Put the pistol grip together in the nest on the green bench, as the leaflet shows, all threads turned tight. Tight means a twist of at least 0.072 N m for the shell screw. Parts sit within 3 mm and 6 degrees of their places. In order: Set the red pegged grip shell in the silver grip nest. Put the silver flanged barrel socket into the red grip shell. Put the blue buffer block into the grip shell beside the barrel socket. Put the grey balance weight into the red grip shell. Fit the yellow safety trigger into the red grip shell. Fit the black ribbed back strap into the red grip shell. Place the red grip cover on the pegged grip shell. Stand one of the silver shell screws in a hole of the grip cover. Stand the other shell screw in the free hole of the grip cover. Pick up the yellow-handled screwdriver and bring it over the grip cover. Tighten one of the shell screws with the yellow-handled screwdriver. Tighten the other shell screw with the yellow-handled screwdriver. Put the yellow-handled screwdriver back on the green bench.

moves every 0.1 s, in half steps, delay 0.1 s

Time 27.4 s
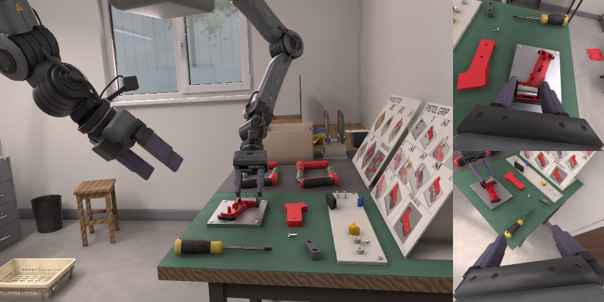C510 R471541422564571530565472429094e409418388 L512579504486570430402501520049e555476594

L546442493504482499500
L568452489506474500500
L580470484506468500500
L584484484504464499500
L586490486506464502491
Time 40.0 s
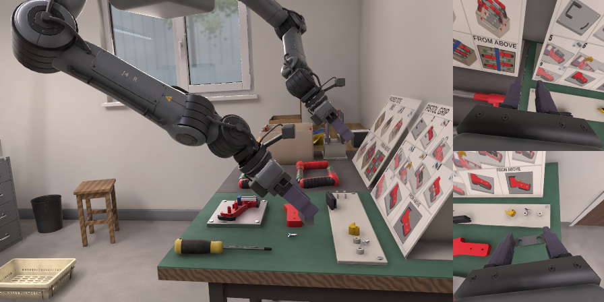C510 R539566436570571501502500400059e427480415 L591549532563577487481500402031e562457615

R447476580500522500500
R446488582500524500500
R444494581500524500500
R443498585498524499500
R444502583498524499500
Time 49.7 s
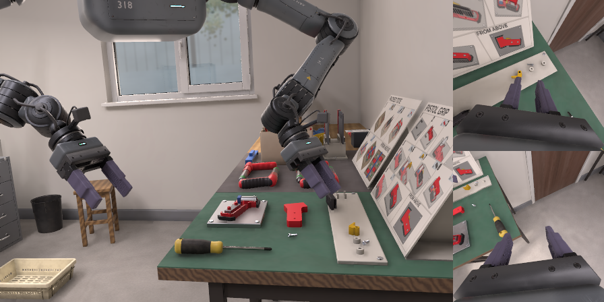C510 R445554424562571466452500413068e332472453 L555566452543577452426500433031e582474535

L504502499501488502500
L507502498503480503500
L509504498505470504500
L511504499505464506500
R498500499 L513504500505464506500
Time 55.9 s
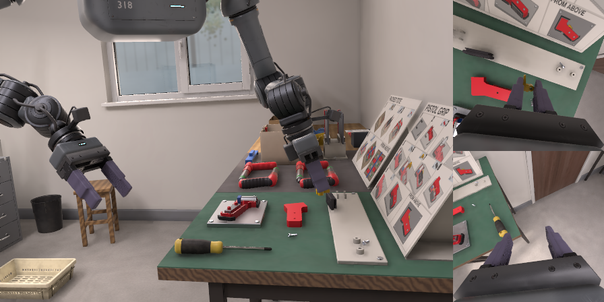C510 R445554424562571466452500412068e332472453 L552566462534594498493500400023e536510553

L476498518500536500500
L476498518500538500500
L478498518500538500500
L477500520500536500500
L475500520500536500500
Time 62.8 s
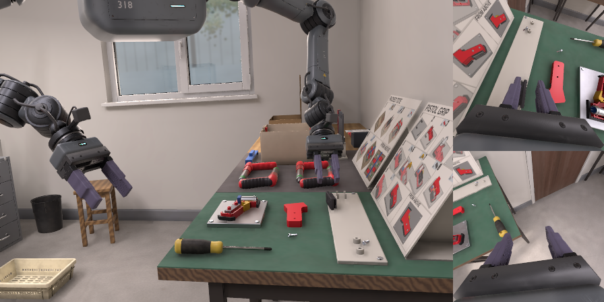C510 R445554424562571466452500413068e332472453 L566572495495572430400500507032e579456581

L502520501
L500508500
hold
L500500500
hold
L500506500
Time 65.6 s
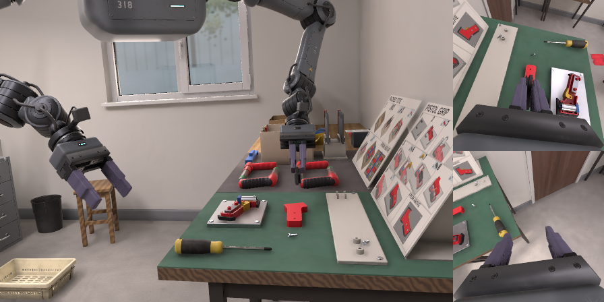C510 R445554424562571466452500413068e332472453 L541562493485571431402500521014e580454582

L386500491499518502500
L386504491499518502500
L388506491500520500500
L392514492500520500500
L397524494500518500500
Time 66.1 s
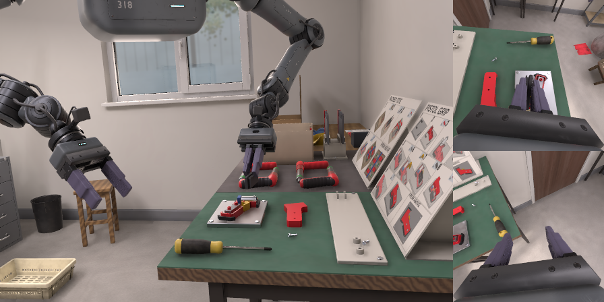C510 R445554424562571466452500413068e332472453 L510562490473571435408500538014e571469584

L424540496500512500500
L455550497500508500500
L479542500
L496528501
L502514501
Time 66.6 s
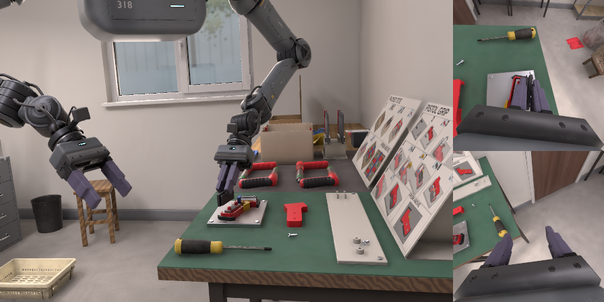C510 R445554424562571466452500413068e332472453 L495573489467571437411500546014e560484583

hold
hold
hold
L499502502
L499504504
L499506504
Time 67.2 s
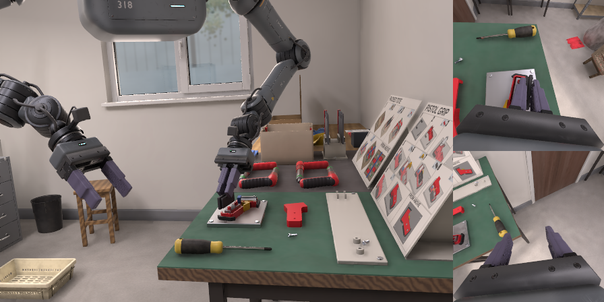C510 R445554424562571466452500413068e332472453 L495574490468571437411500546014e559484583

L499506502
L500506500
L501506498
hold
L502502499
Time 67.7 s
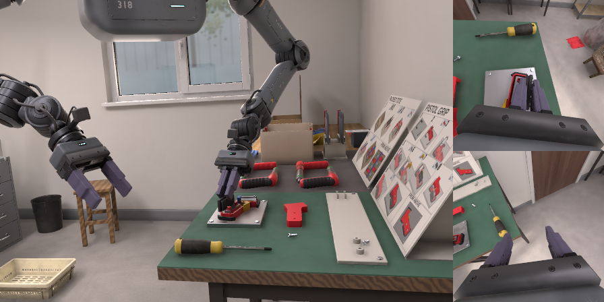C510 R445554424562571466452500413068e332472453 L495576490468571437411500546014e558485583

L502502499
L502504499
L500506500
L500508500
L500510500
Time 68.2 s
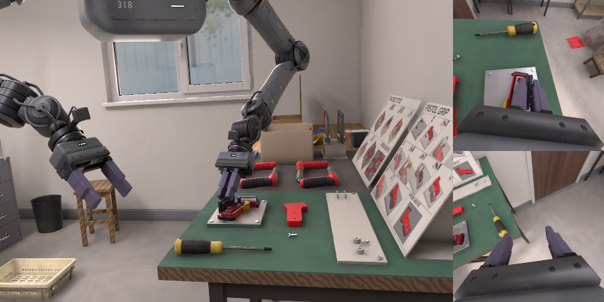C510 R445554424562571466452500413068e332472453 L496577490467571437411500546014e558486583

L500510500
L499510502
L499508502
L500506500
hold
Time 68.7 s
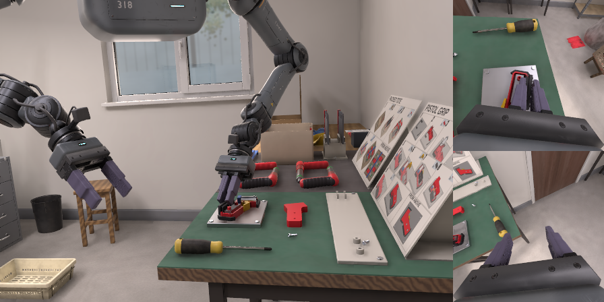C510 R445554424562571466452500413068e332472453 L495580490467571437411500546014e557487582

hold
L500502500500500500510
hold
hold
hold
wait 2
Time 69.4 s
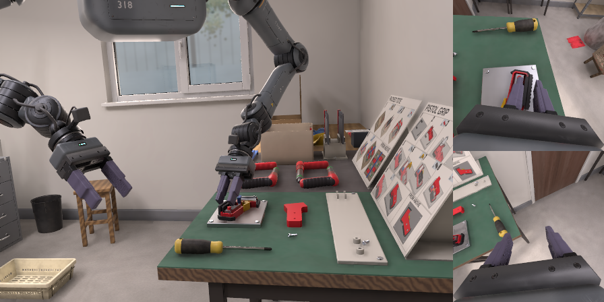C510 R445554424562571466452500413068e332472453 L495580490467571437411500546024e557487582

L500498500
L500484500
L506470500
L534458498500494500500
L564454496500488500500
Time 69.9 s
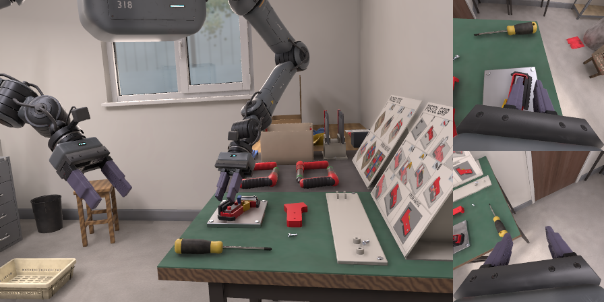C510 R445554424562571466452500412068e332472453 L496576490467571437411500546024e559485583

L587468495500482500500
L600484493500480500531
L605496492500478500500
L609502493500478500500
L604512496500480500500
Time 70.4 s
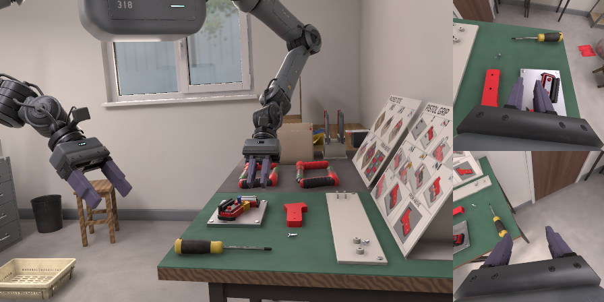C510 R445554424562571466452500412068e332472453 L520569488478571433405500531024e569473584

L595524495500482500500
L564540496500486500500
L530550499
L506542500
L500526500
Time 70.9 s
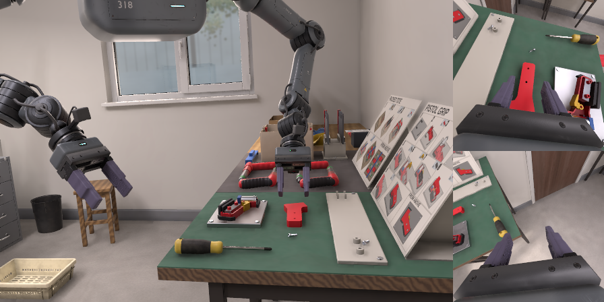C510 R445554424562571466452500413068e332472453 L540578487487571431401499517055e570472582

L500512500
hold
L500500500
L500500500
L500502500
L500510500
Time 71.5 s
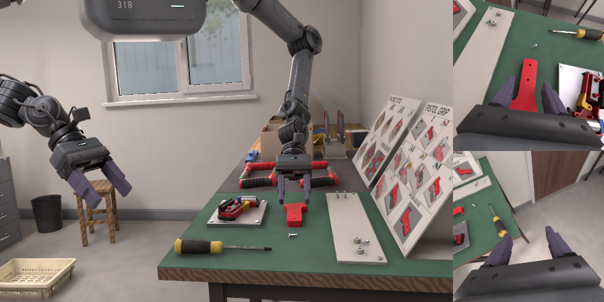C510 R445554424562571466452500413068e332472453 L540581487487571431402499517055e569475582

L498520499500498500500
L498520499
L500516500
L502510501
hold
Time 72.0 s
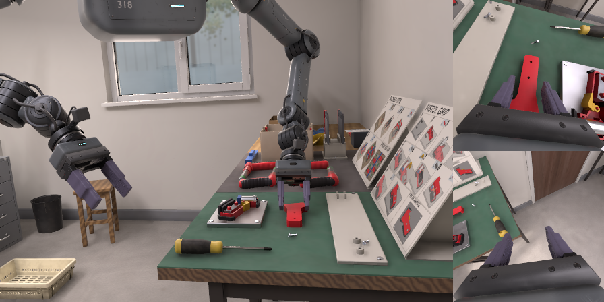C510 R445554424562571466452500413068e332472453 L540586487488571430401499516055e566478581

hold
L499500502500500500476
hold
L500500500
hold
hold
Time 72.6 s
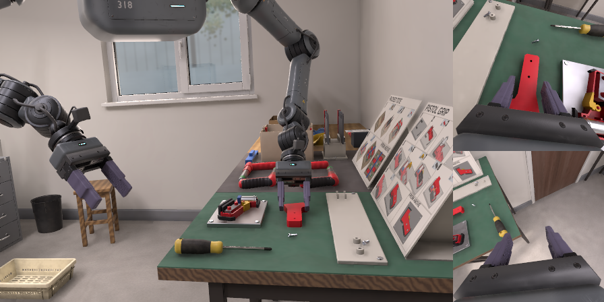C510 R445554424562571466452500413068e332472453 L540586487488571430401499516048e566478581

hold
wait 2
L500498500500500500494
L500486500
L500470500
L495446503500502500500
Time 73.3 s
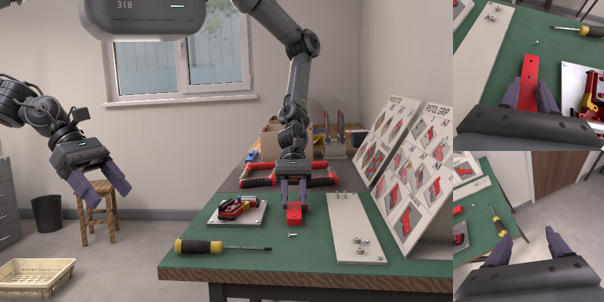C510 R445554424562571466452500413068e332472453 L540584487488571431401499516035e567477582

L484426506500506500500
L457430512498512499500
L430446518498518499500
L409468525500522500500e496492513
L405484525500524500500
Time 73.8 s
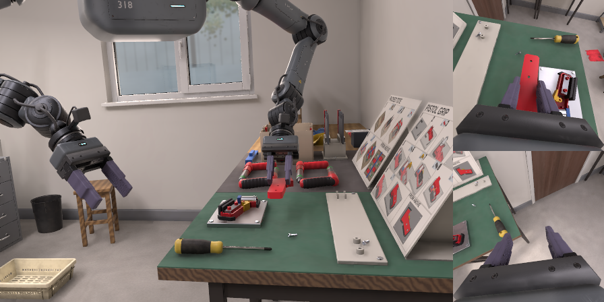C510 R445554424562571466452500412068e332472453 L529567491481571432404500527035e573466583

L406498526499524502500
L413508526499522502500
L433520520500516500500
L457532512500512500500
L482530505
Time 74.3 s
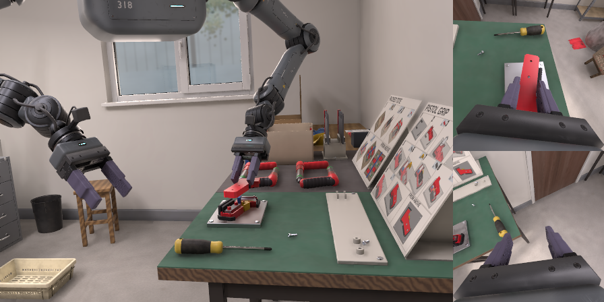C510 R445554424562571466452500413068e332472453 L506569497468571437411500545035e568472586

L496520501
L500510500
hold
L502500501
L502500501
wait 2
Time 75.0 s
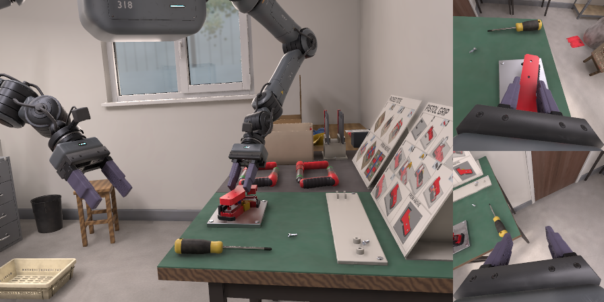C510 R445554424562571466452500413068e332472453 L505573497467571437411500546035e565475586

L502502501
L502504501
L500504500
L500506500
L500506500
hold
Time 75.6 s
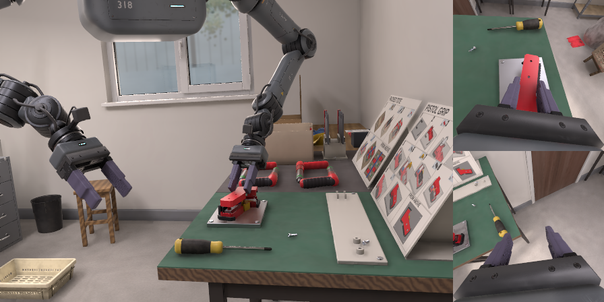C510 R445554424562571466452500413068e332472453 L505575497467571437411500546035e565476586

L498502501
L498504501
L498504501
hold
L500502500
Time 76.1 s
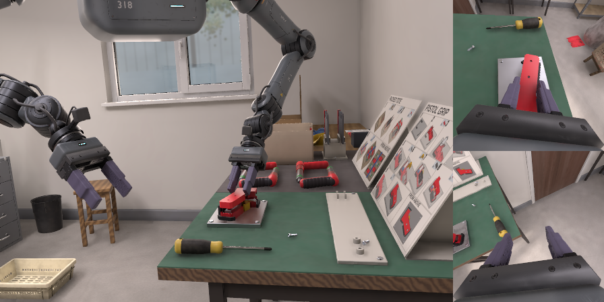C510 R445554424562571466452500413068e332472453 L505575498467571437411500546035e564477586

L500504500
L500506500
L500506500
L502508501
L502510501
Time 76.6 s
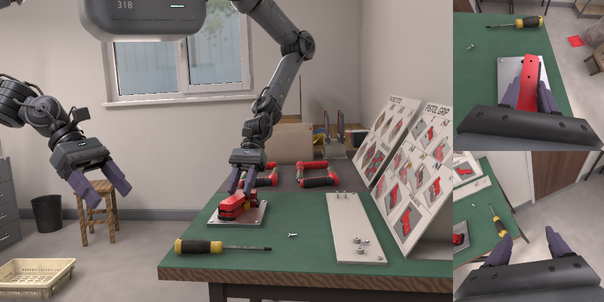C510 R445554424562571466452500413068e332472453 L505577498467571437411500546035e564477586

L500510500
L500510500
hold
hold
L500502500500498500510
L500502500500498500509
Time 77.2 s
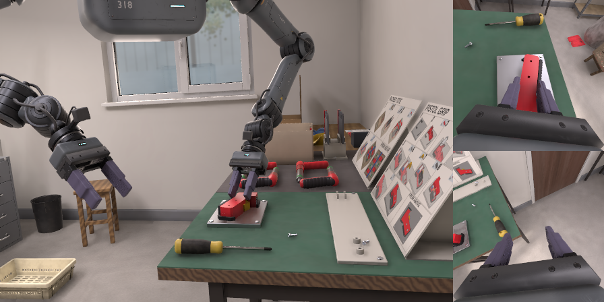C510 R445554424562571466452500413068e332472453 L505579497467570437411500546035e563479585

hold
hold
hold
hold
L500498500
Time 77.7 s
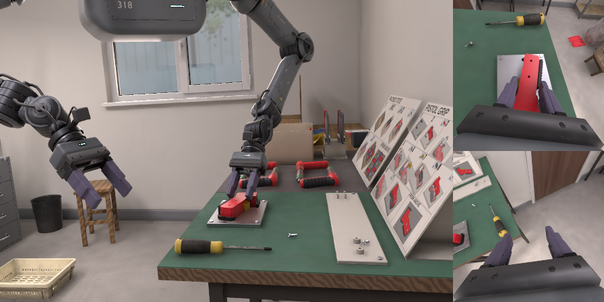C510 R445554424562571466452500413068e332472453 L505579497468570437411500545044e562479586

L500484500
L505468497502502499500
L525458478508508494500
L547456456513514491500
L562466439518518489500
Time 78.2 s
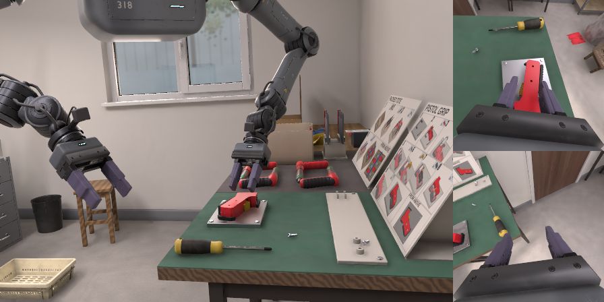C510 R445554424562571466452500412068e332472453 L508572494467574441413500549044e567475584

L570482433521520487500
L575492433523522486500
L577496431522522484476
L577500431520522483500
L577502431520522483500
